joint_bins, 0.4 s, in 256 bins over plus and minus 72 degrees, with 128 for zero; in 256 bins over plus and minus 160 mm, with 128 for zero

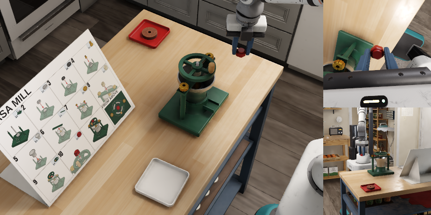R joints 22 7 112 0 60 -140, 459 -158 174, 1 0 -100, -88 -47 -1, 30. Torso joints 442. Base. Camera 142 834 1116, 33 -55 -77, -86 -52 0

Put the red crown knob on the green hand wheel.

109 127 106 128 151 99 41 128 128 128 128
